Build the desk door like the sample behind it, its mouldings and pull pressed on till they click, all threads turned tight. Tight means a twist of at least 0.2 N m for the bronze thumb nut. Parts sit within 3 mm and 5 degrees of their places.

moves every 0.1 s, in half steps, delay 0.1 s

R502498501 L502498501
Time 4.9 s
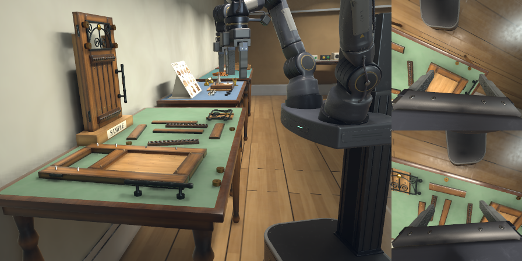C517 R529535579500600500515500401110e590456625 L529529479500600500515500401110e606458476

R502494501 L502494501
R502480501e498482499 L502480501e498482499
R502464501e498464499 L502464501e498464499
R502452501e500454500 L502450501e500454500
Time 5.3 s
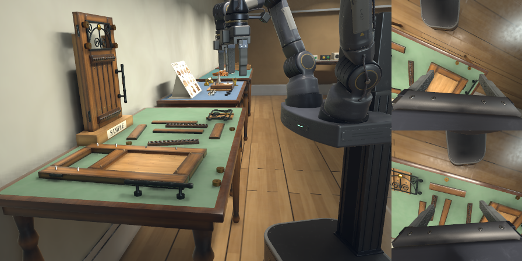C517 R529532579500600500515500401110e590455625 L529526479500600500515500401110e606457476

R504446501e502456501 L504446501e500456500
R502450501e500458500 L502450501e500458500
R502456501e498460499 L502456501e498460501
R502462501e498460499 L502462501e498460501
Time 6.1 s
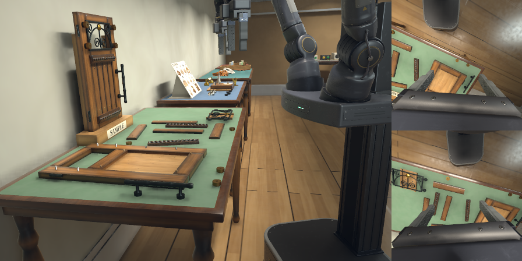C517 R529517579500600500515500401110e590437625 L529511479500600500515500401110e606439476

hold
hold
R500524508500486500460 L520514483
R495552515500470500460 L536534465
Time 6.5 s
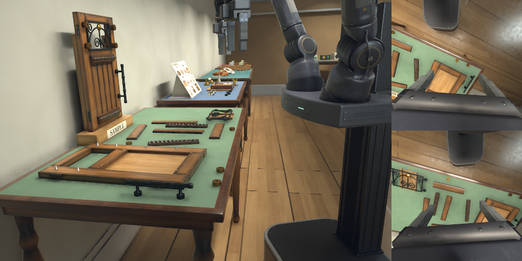C517 R529517579500600500516500401110e590437625 L529511478500600500515500401110e606440476

R494576521500456500460 L551550449
R493590523500448500460 L557558442
R492594527499446502467 L560560439
R490594526499446502500 L560560439
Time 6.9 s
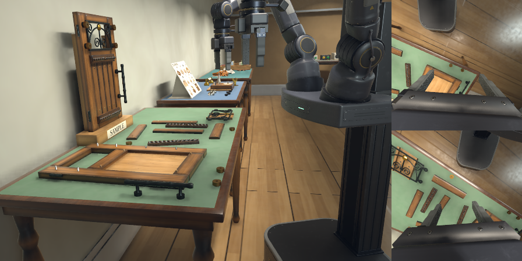C517 R527535584500600500548500412070e585440625 L540523467500600500515500401110e613439474

R490592526500448500500 L562558441
R492596527500446500500 L563560437
R492592527500446500500 L560558439
R492594527500446500500 L560560439
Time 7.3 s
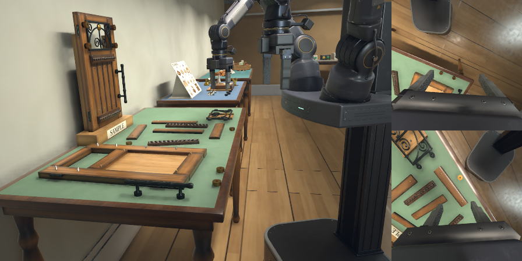C517 R525555589500600500579500438060e574445626 L553536453500600500515500401110e618438472

R490590526499448502500 L560558441
R492590525499448502500 L561560437
R494570521500458500500 L560560439
R495550515500472500500 L560560439
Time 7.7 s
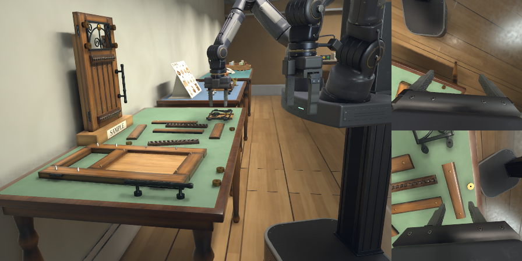C517 R523575595501600500596499473056e562455628 L566550440500600500515500401110e619440469

R498524508499486502500 L560558441
L562560439
L560560439
R502498501500500500500 L557556442
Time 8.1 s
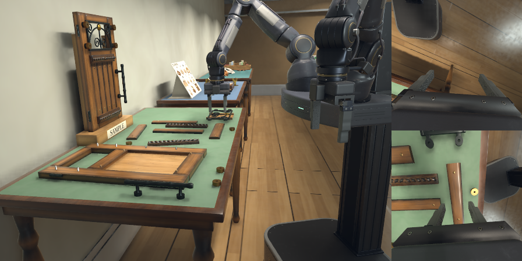C517 R522580596500600500598500482056e558460629 L579563427500600500515500401110e616444462

L547546454
L535532467
L518516482
L508504494
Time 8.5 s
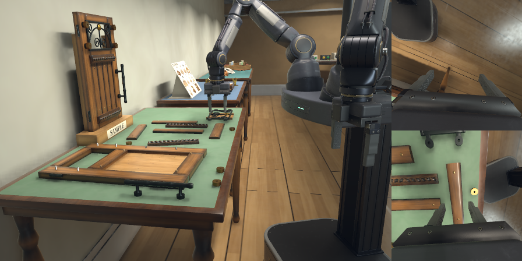C517 R522580596500600500598500482056e558460629 L588572418500600500515500401110e614449455

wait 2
L501498502
hold
L501498502
R503498503 L501496504
hold
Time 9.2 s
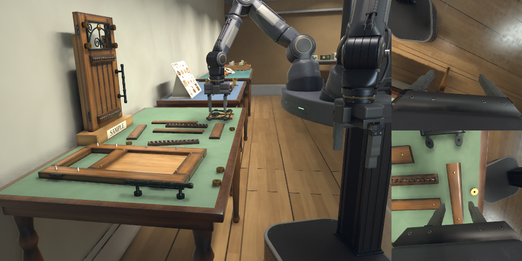C517 R522580596500600500598500482056e558460629 L588573417500600500515500401110e614450454

L503498503
hold
hold
R498528491
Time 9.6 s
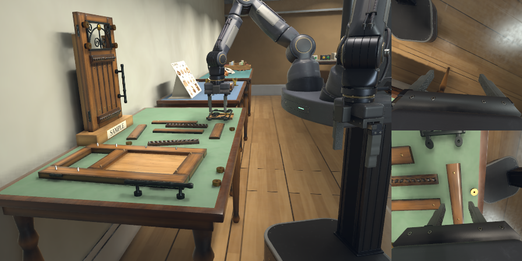C517 R522580596500600500598500482056e558459629 L588572418500600500515500401110e614449454

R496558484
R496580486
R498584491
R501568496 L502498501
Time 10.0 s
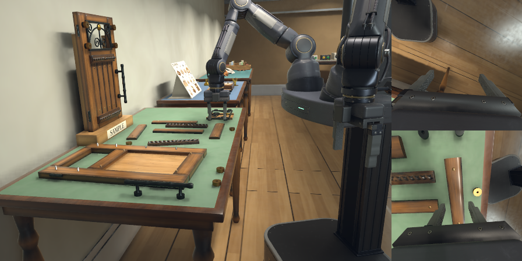C517 R521590594500600500598499482056e551466625 L588572418500600500515500401110e614449454

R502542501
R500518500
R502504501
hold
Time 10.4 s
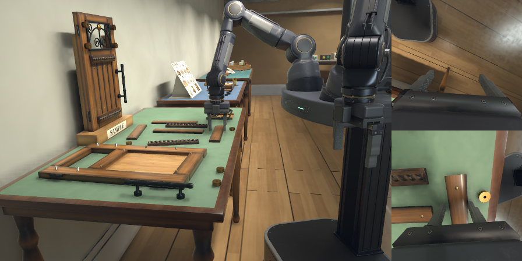C517 R521601593500600500598500482056e545473621 L588572418500600500515500401110e614449454

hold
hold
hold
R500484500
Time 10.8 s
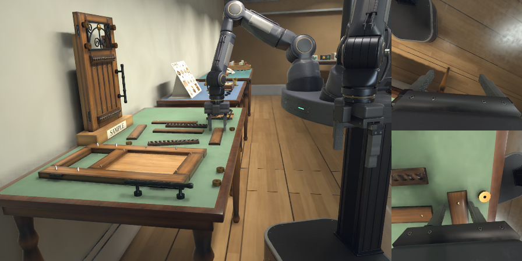C517 R521601593500600500598500482056e545473621 L588572418500600500515500401110e614449454

R499466496e515482513
R499450481e520472508
R499438462500498500500
R496432443
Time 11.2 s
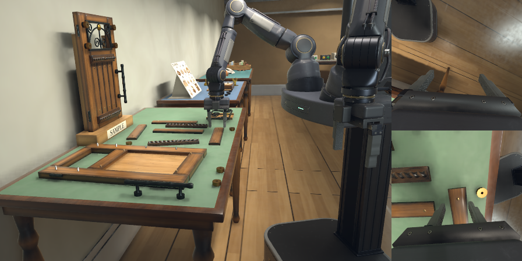C517 R521595591500600500598500482056e547470623 L588572418500600500515500401110e614450454

R496436436500496500500
R496450444
R498464460500498500500
R501480477
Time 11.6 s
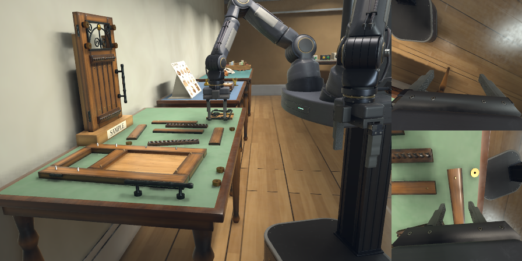C517 R520582579500600500599500484056e551463618 L588572418500600500515500401110e614450454

hold
hold
hold
hold
R500530494
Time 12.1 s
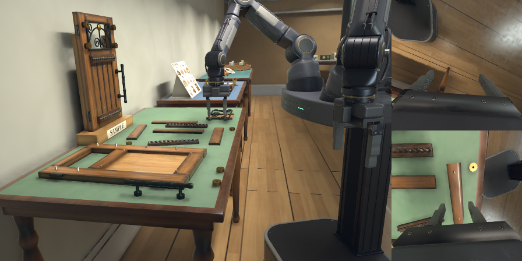C517 R520580576500600500599500485056e552462617 L588572418500600500515500401110e614450454

R498562487
R498582487
R498582493
R501566498
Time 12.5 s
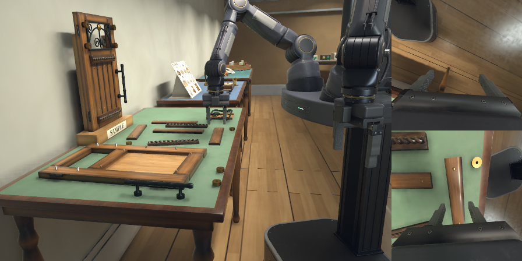C517 R519591573500600500599500485056e546469612 L588572418500600500515500401110e614450454

R502542501
R502520501
hold
hold
